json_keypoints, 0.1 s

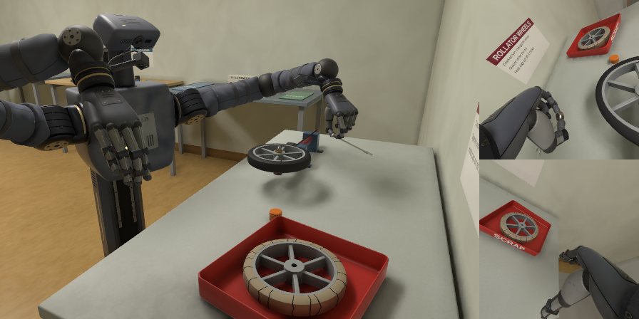R 530 -209 222, 0 0 -100, 100 0 0, 96, tips 15 -12 123, 21 106 124, 4 106 125, -13 107 122, -28 104 102. L 541 429 147, 5 -2 -100, -90 44 -6, 6, tips 19 -31 107, 18 -60 108, 7 -45 63, -10 -43 56, -22 -42 51. Base. Camera 1069 -427 434, -70 62 -35, 66 75 0
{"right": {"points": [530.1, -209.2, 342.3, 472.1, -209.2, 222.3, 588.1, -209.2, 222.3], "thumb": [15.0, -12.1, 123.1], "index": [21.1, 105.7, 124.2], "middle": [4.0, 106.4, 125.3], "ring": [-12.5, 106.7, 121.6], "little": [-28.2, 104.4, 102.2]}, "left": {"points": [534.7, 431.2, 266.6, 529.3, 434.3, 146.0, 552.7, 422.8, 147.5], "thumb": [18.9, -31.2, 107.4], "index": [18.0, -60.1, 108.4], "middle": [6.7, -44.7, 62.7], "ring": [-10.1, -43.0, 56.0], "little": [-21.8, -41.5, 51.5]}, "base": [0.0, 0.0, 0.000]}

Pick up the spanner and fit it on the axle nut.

{"right": {"points": [530.1, -209.6, 341.9, 472.1, -209.7, 221.9, 588.1, -209.6, 221.9], "thumb": [14.9, -12.0, 123.1], "index": [21.1, 105.6, 124.2], "ring": [-12.6, 106.7, 121.6], "little": [-28.2, 104.3, 102.2]}, "left": {"points": [508.3, 390.3, 280.3, 505.2, 391.6, 159.9, 522.0, 380.7, 161.0], "thumb": [19.7, -53.3, 93.8], "index": [23.0, -38.5, 92.9], "middle": [6.7, -44.7, 62.6], "ring": [-10.2, -43.2, 55.8], "little": [-21.3, -41.1, 51.8]}}
